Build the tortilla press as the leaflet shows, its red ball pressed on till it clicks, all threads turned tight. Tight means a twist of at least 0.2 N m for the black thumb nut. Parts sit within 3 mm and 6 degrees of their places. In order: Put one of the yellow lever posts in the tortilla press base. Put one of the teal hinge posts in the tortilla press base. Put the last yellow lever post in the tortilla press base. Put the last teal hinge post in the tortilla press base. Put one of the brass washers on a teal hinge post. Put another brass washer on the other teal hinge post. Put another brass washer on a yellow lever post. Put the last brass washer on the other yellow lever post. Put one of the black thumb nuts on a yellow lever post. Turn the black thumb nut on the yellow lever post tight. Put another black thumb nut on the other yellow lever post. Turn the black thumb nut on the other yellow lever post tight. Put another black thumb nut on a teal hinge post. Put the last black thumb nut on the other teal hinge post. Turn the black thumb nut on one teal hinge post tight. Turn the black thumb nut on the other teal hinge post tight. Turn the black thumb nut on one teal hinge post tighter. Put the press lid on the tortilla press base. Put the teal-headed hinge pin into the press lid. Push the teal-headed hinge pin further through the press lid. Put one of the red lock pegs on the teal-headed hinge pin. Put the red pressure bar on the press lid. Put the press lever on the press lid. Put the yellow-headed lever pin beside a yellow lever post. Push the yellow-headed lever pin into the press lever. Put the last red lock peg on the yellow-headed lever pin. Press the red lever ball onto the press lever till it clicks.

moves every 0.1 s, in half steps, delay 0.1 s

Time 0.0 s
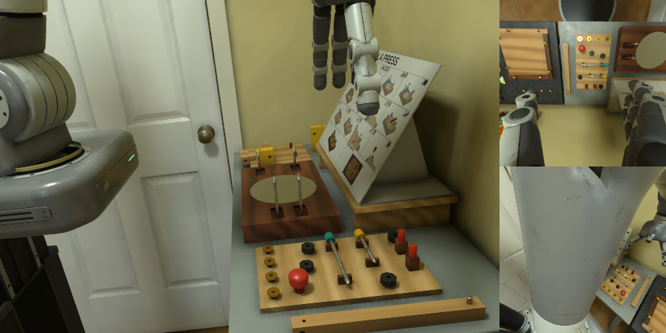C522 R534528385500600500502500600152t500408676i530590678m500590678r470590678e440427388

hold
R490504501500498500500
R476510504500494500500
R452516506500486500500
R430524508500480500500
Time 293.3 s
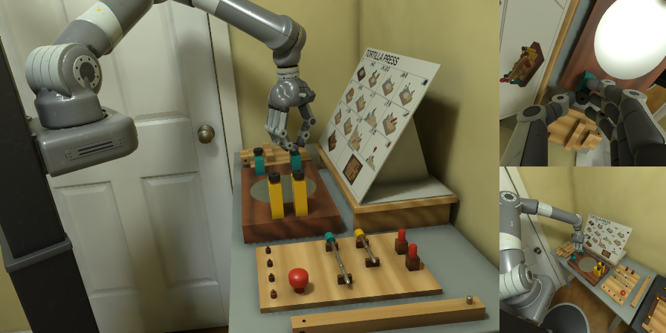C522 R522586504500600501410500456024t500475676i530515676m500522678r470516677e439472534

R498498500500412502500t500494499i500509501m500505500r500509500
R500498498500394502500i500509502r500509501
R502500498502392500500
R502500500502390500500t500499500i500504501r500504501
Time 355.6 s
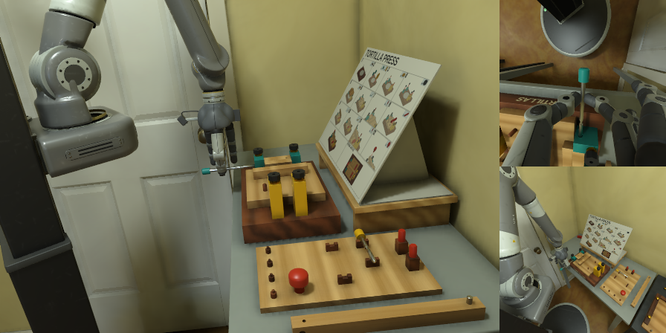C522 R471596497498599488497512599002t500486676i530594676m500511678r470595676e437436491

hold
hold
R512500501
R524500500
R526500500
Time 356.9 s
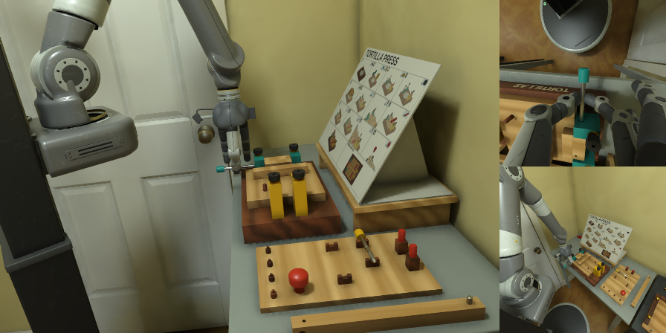C522 R481596497498599488497512599002t500486676i530594676m500511678r470595676e442438491

hold
R500498500
hold
Rt500508497m500487494
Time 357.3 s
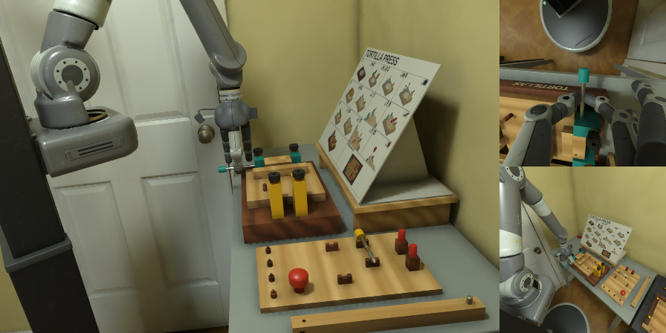C522 R482596497498599488497512599002t500486676i530594676m500511678r470595676e442438491

Rt500503499m500495498
R500500500t500499500m500501500
Rt500498500m500502500
Rt500496500m500503500
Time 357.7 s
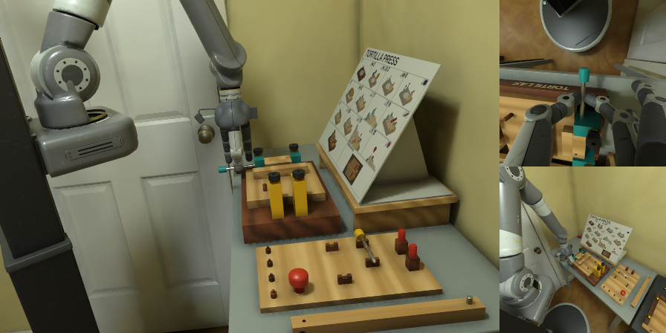C522 R482596497498599488497512599006t500484676i530594676m500514678r470595676e442438491

Rt500496500m500503500
Rt500488500i500514493m500511500r500514492
Rt500490500i500517491r500517490
Ri500521488r500518489
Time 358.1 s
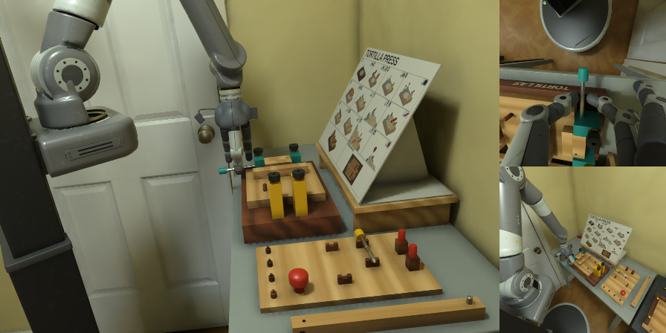C522 R482596497498599488497512599022t500476676i530605671m500522678r470605671e442438491

Ri500518488m500504500r500516489
Ri500513490r500513490
Ri500507494
Ri500505496r500505496
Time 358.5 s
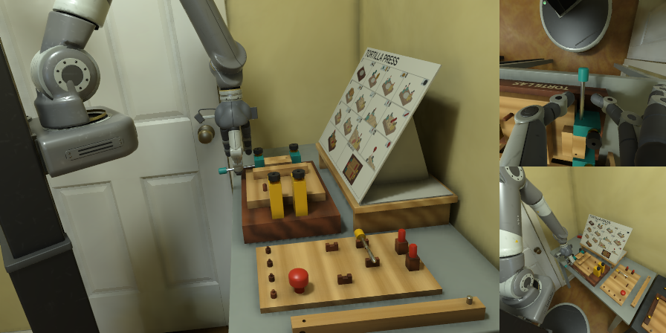C522 R482596497498599488497512599029t500473676i530621660m500525678r470622659e442438491

hold
Rr500501499
Ri500501499
hold
Rr500501499
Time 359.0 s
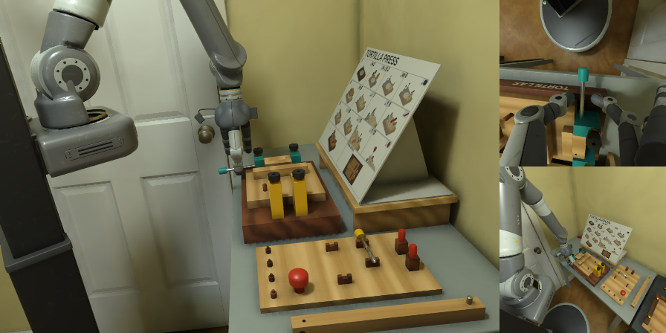C522 R482596497498599488497512599029t500473676i530625657m500525678r470624657e442438491

R498500500
R484500499
R466500499
R452500498
R448500498
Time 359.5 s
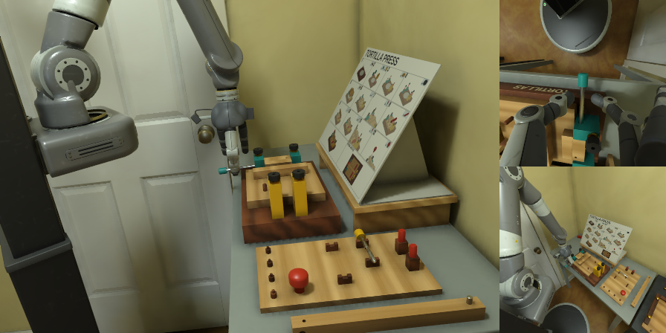C522 R479596497498599488497512599029t500473676i530625657m500525678r470624657e440437491

R446500498
R448500502
R461502519
R479502536
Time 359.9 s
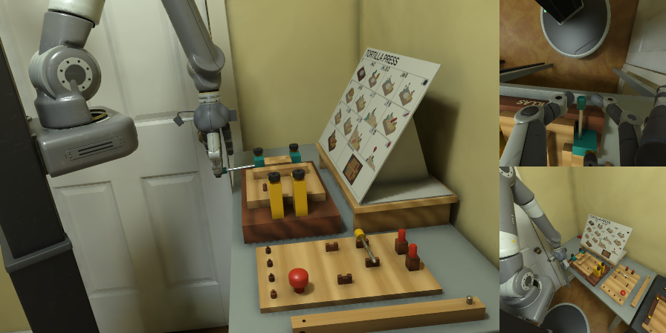C522 R467596497499599488497512599029t500473676i530625657m500525678r470624657e435435491

R501502532
R517500517
R529500506
R538500503
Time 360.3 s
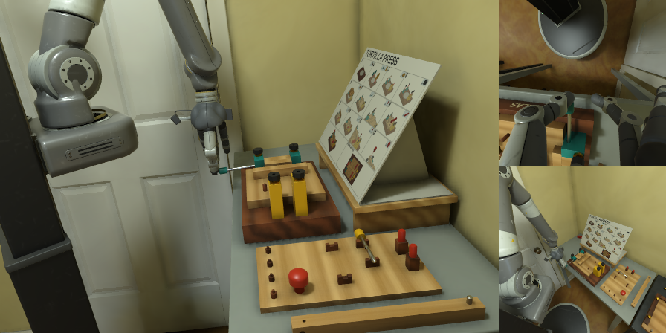C522 R467596503499599488497512599029t500473676i530625657m500525678r470624657e435436494

R540500501
R542500501
R540500501
R540500501
